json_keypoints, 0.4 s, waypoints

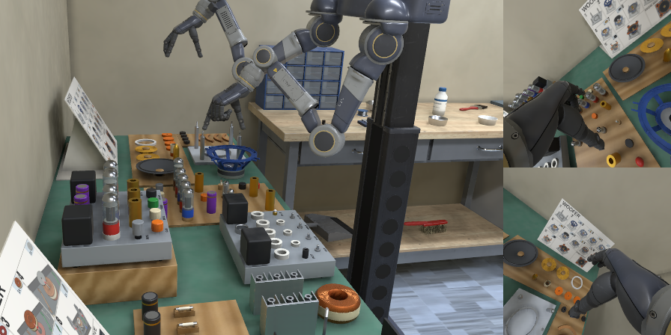R 541 -377 375, 0 0 -100, 100 0 0, 96, tips 15 -12 123, 21 106 124, 4 106 125, -13 107 122, -28 104 102. L 466 18 209, 0 0 -100, -100 0 0, 72, tips 15 12 123, 15 -105 124, 6 -43 78, -10 -40 70, -22 -39 63. Base. Camera 774 1481 595, -25 -91 -33, -97 25 6
{"right": {"points": [540.7, -377.0, 494.6, 482.5, -377.1, 374.8, 598.5, -377.2, 374.5], "thumb": [15.0, -12.0, 123.1], "index": [21.1, 105.6, 124.2], "middle": [4.0, 106.3, 125.3], "ring": [-12.5, 106.7, 121.6], "little": [-28.1, 104.4, 102.2]}, "left": {"points": [466.6, 17.7, 329.0, 420.5, 17.4, 209.2, 512.0, 17.6, 208.9], "thumb": [15.1, 12.2, 123.0], "index": [15.5, -105.4, 123.8], "middle": [6.2, -43.3, 77.6], "ring": [-9.6, -39.5, 70.4], "little": [-21.6, -38.8, 63.4]}, "base": [0.0, 0.0, 0.000]}

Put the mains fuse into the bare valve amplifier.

{"right": {"points": [540.9, -376.7, 494.6, 482.6, -377.1, 374.8, 598.6, -377.1, 374.5], "thumb": [14.9, -12.0, 123.1]}, "left": {"points": [467.2, 17.3, 305.2, 430.9, 17.1, 185.3, 502.7, 17.2, 185.1], "thumb": [15.2, -2.3, 124.5], "index": [15.5, -91.5, 125.4], "middle": [6.1, -43.5, 74.1], "ring": [-10.0, -39.8, 66.7], "little": [-20.6, -38.8, 59.4]}, "base": [-0.1, 0.1, 0.000]}
